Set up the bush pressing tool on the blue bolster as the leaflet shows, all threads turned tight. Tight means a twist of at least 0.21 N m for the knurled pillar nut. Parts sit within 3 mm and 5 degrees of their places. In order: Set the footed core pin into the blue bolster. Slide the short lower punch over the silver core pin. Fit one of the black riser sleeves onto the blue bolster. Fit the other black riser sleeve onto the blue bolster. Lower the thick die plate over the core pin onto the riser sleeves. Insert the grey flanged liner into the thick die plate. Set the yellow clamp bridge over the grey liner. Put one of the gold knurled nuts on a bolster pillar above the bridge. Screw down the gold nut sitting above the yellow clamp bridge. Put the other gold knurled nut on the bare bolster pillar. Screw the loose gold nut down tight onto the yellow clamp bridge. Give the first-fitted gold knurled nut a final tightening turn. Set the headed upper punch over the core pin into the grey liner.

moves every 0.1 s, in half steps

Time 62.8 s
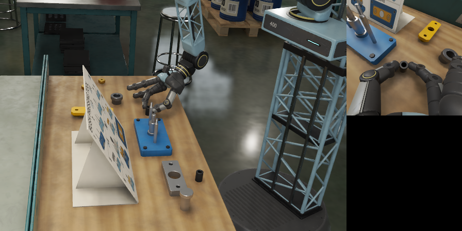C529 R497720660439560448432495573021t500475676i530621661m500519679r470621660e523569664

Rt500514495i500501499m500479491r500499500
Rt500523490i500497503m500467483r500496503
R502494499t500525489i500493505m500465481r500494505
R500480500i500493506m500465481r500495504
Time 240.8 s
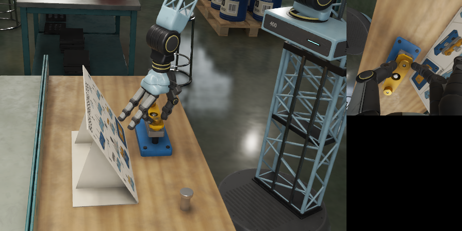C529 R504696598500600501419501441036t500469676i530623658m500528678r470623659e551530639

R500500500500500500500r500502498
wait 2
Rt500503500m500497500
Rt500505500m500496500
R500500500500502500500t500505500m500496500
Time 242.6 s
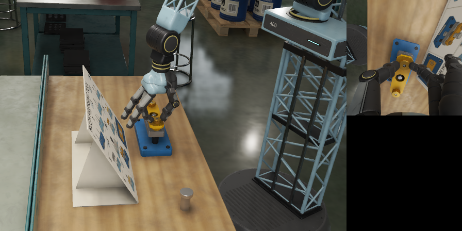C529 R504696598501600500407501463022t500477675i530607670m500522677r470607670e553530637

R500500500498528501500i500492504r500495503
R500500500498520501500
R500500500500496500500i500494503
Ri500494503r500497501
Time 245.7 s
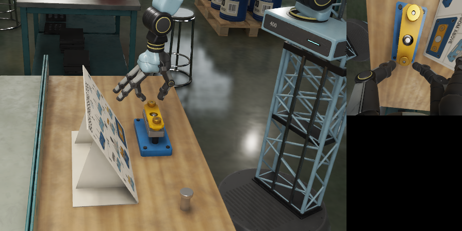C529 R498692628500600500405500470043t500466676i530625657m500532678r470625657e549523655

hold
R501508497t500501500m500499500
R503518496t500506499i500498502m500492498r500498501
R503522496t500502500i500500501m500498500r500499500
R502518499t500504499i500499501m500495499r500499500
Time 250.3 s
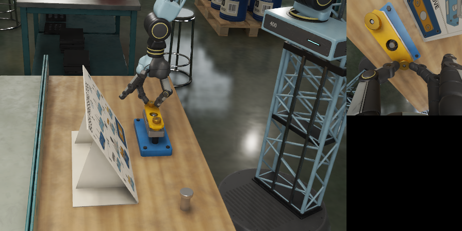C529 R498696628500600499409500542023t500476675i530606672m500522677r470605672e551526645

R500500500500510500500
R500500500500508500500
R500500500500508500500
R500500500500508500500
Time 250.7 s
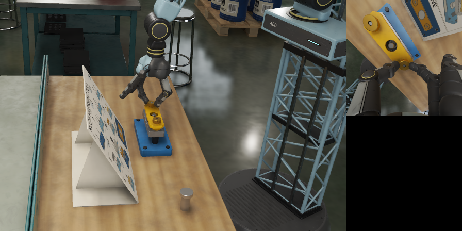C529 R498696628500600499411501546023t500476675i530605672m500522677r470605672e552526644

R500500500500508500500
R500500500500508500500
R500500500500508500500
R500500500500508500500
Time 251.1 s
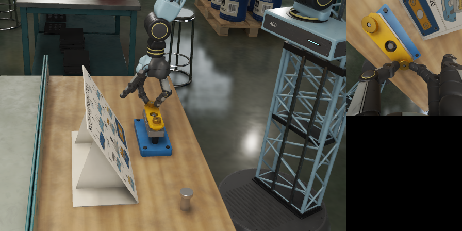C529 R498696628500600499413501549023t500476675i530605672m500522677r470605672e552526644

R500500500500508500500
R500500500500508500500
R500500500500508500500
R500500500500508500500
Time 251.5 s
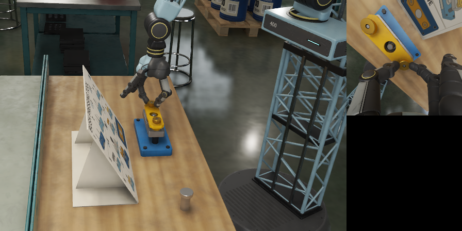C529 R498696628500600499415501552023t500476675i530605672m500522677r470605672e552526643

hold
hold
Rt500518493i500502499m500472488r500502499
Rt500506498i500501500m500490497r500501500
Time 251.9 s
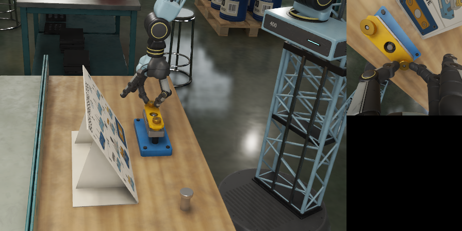C529 R498696628500600499415501553023t500476675i530606672m500522678r470606671e552526643

Rt500499500m500500501
Rm500501500
Rt500499500
R501498502m500500499
R500484500t500497500i500502499m500502499r500502499
R501466497t500493500i500508495m500507499r500508495
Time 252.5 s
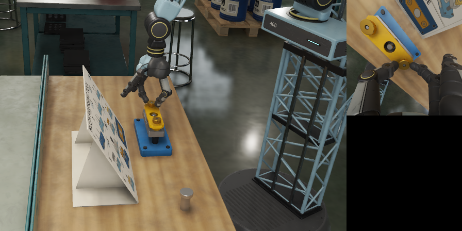C529 R498695628500600499416501554029t500473675i530605672m500525678r470605672e553525643

R503442489499500503500t500489500i500512491m500511500r500512491
R509430475497500504500t500488500m500512500r500511492
R522452444488500507500i500506495r500507495
R530486414479502512500i500513490m500504500r500511490
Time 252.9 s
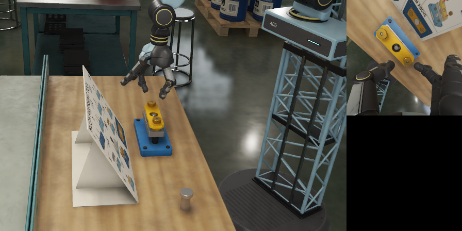C529 R500684622497600495416500554052t500462675i530612667m500537678r470616665e560517645

R532508402477502515500r500508493
R532512397475500516500r500507494
R537512397475500516500i500505496
R535512398475500516500i500503497
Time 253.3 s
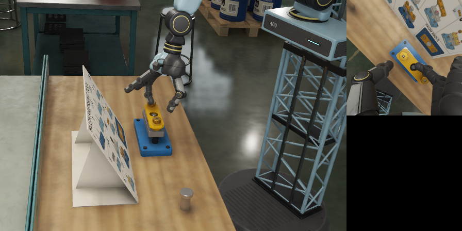C529 R506685603487597481416500554055t500460675i530622659m500538678r470624657e559516647

R534512396474500515500
R534512396472500516500
R535512398472502516500
R535512398473502517500
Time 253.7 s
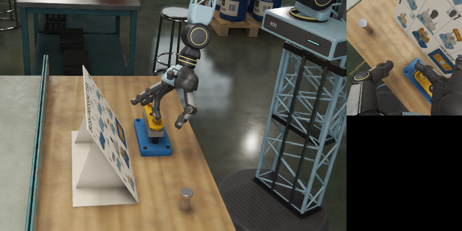C529 R514688579475589463416500555055t500459675i530625657m500538678r470625657e551522652

R536512395473500517500e446564510
R534514396472500516500e449572499
R534514396472500516500e452578488
R534514396473500517500
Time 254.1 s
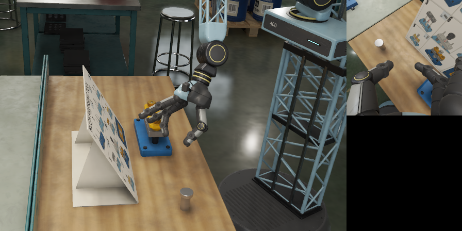C529 R521690558466578448417500555055t500459675i530625657m500538678r470625657e542535650

R536514395473500517500
R536514395472502516500
R532516397472502516500
R531524403473500517500
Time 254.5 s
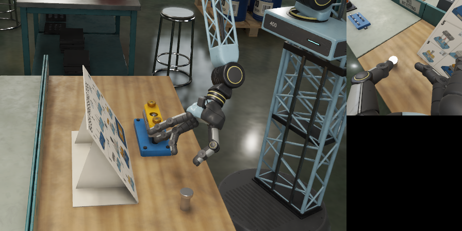C529 R527692539458565437417501556055t500459675i530625657m500538678r470625657e537552641

R525546426480500513500
R515568457
R506560483495500503500
R502540495
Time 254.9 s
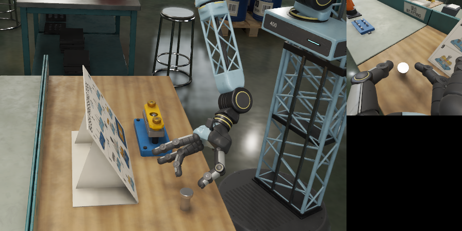C529 R531702525454555431417501556055t500459675i530625657m500538678r470625657e535570632

R500522500
R501512502
R500504500
hold
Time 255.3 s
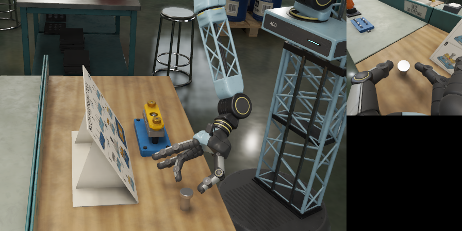C529 R531706525454554430417501555055t500459675i530625657m500538678r470625657e535573632

R500500500
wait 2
R496508493
R491518489
R490526487
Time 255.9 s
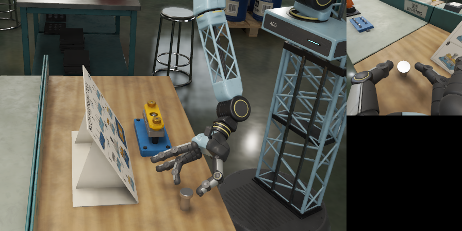C529 R530709523454554430417501555055t500459675i530625657m500538678r470625657e535575631

R495528491
R497522495500498500500
R499518498
R500512500
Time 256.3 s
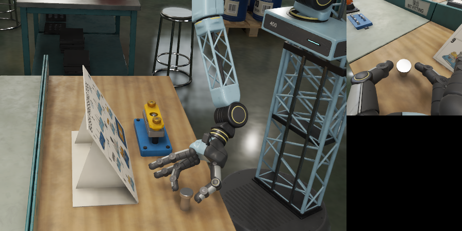C529 R530714522455554429416501555055t500459675i530625657m500538678r470625657e534580630

R501506502
R500502500
hold
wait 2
Rt500503500m500497500
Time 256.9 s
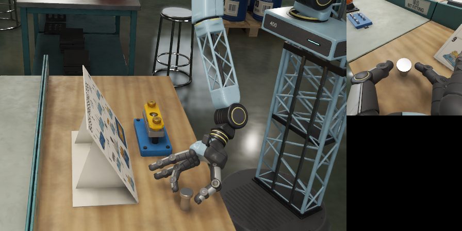C529 R530714522455554429416501555055t500459675i530625657m500538678r470625657e534581630

Rt500504500m500496500
Rt500504500
Rt500504500m500496500
Rt500504500m500496500
Rt500504500m500496500
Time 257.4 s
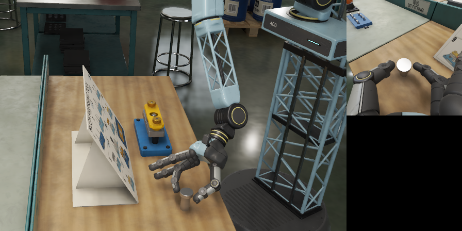C529 R530714522455554429416501555045t500464676i530625657m500533677r470625657e534581630

Rt500504500m500496500
Rt500504500m500496500
Rt500504501m500496501
Rt500499500m500501500
Rt500508498i500497503m500488497r500498501
Rt500517494i500493506m500474490r500495504
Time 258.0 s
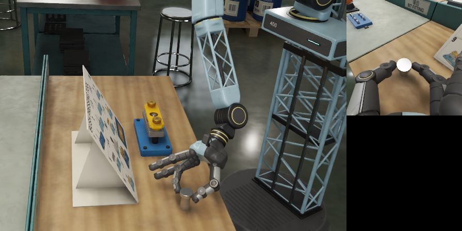C529 R530714522455554429416501555037t500468676i530625657m500528678r470624658e534581630

Rt500524491i500493506m500464484r500493506
Ri500492506m500466485r500492506
R501490502t500525491i500492506m500465485r500492506
R500474500i500492506r500492506
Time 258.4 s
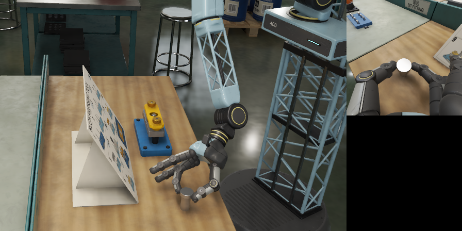C529 R530714522455555430416501555033t500470675i530615665m500526677r470615665e534580630

R498448501i500492505r500492505
R499420503i500492505r500492505
R494408522i500492505r500492505
R485414552i500492505r500492505
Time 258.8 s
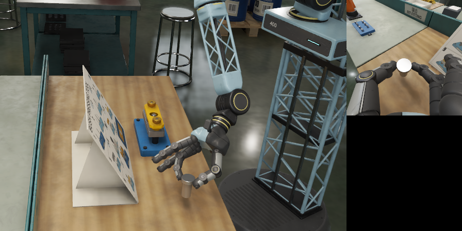C529 R530702523455554429416501555033t500470675i530606671m500527677r470606670e535567634

R477434582500502500500i500493504r500492504
R470454599
R470468606
R467474610500502500500r500497501
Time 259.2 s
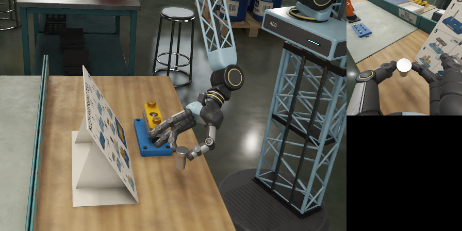C529 R524689543454555430417501556033t500470675i530599675m500527677r470597675e532555650

R467476610
R467474610
R467474610
R467474610500502500500
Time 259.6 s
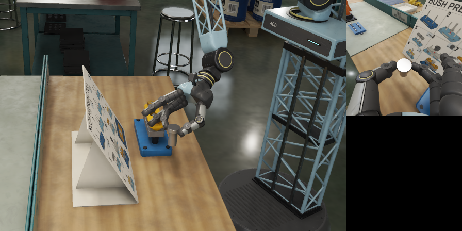C529 R517684565453555431417501556033t500470675i530599675m500527677r470595676e529547670

R469476609
R469474609
R467474610500502500500e514466600
R467474610e521466598
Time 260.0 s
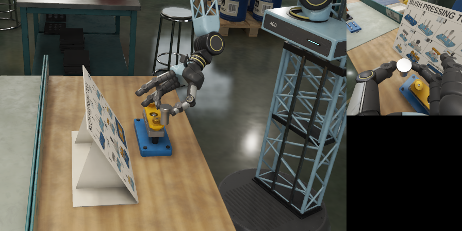C529 R510679588452555431418500557033t500470675i530599675m500527677r470595676e531540691

R469474609e524472601
R467474610
R473496595500502500500
R481532568
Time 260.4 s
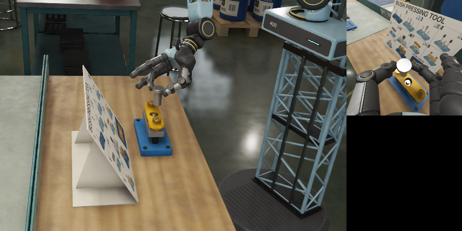C529 R503675610451555432419500558033t500470675i530599675m500527677r470595676e535535712

R490552535
R493546513
R500528504
R502516499
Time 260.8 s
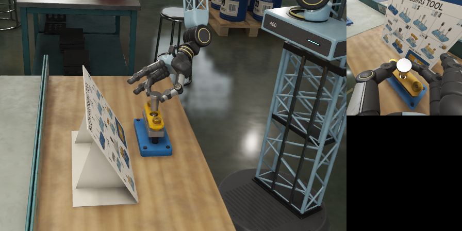C529 R502684615451555432419501558033t500470675i530599675m500527677r470595676e531544716

hold
R500502500
hold
hold
hold
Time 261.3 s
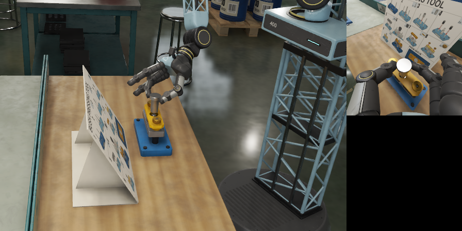C529 R502685615451555432419500558033t500470675i530599675m500527677r470595676e531545716

hold
R502504499
R503512496
R501518497
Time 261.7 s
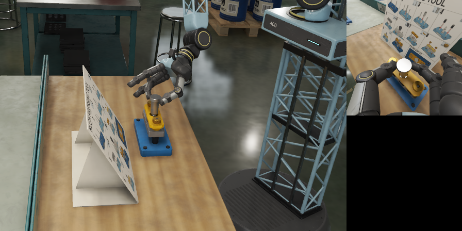C529 R502687614451555432419500558033t500470675i530599675m500527677r470595676e530546716

R500520500
R501520502
R501522502
R500524500
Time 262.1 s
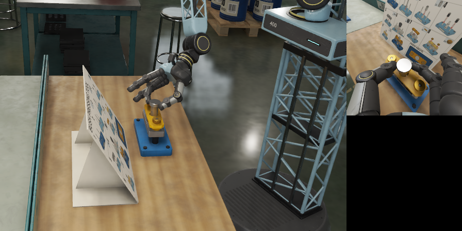C529 R502692615451555432419500558033t500470675i530599675m500527677r470595676e528551715

R500524500
R501518502
R501510502
R501504502
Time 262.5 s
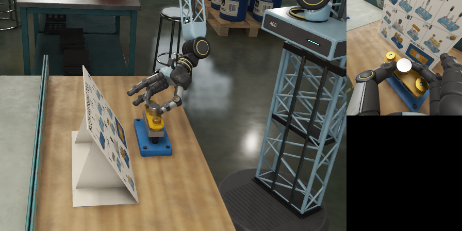C529 R502695615451555432419500558033t500470675i530599675m500527677r470595676e526555715

R502502499
hold
hold
hold
hold
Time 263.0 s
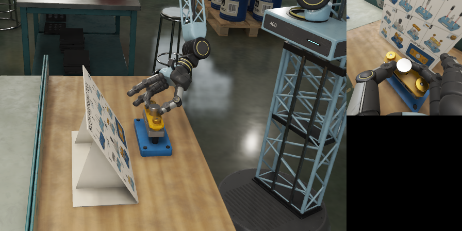C529 R502695615451555432419500558033t500470675i530599675m500527677r470595676e526556715

hold
hold
hold
hold
